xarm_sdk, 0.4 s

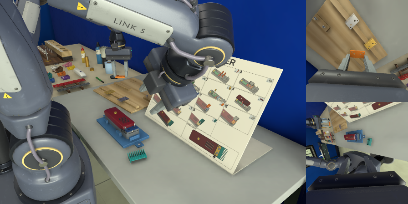R 282 -262 241, 0 71 -71, 0 -71 -71, 46. L 493 302 97, 0 0 -100, -76 65 0, 43. Base. Camera 17 -665 469, 50 74 -44, 82 -57 -3
right.set_servo_cartesian([282.5, -261.8, 241.1, -135.0, -0.1, -0.2])
right.set_gripper_position(354)
left.set_servo_cartesian([493.5, 301.9, 96.8, -179.9, 0.1, -130.2])
left.set_gripper_position(330)
base.move(0.0, 0.0, 0.0)

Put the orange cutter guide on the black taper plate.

right.set_servo_cartesian([282.4, -262.0, 241.1, -135.0, -0.2, -0.2])
left.set_servo_cartesian([474.1, 253.9, 96.1, -180.0, 0.0, -148.3])
left.set_gripper_position(262)
